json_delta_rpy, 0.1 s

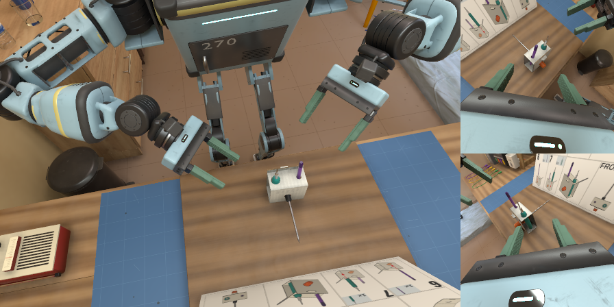R 478 -92 155, 51 73 -47, 82 -57 0, 60. L 446 123 183, 38 -60 -70, -84 -54 0, 90. Base. Camera 757 -80 665, -53 0 -85, 16 98 -9

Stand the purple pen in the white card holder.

{"done": true}
